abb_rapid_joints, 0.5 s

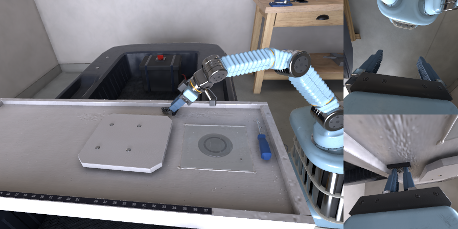R joints 82 16 21 56 -40 55 39, 204 -872 808, -7 -67 -74, 99 -10 0, 17. L joints -69 22 -18 59 -6 115 49, 311 -32 961, 0 0 -100, 0 100 0, 94. Torso joints 240. Camera 925 -758 1298, -80 -14 -59, -13 99 -7
T_ROB_R: MoveAbsJ [81.9,16.4,21.4,56.1,-40.2,55.1,39.2], vmax, fine, tool0;
T_ROB_R: g_MoveTo 17.5;
T_ROB_L: MoveAbsJ [-68.8,22.0,-18.4,59.1,-6.3,115.4,48.7], vmax, fine, tool0;
T_ROB_L: g_MoveTo 94.0;
Set_torso [240.5];

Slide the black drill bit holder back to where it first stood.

T_ROB_R: MoveAbsJ [78.3,16.2,21.6,48.0,-40.1,63.9,36.2], vmax, fine, tool0;
T_ROB_R: g_MoveTo 41.4;
T_ROB_L: MoveAbsJ [-68.8,21.9,-18.4,59.2,-6.3,115.4,48.7], vmax, fine, tool0;
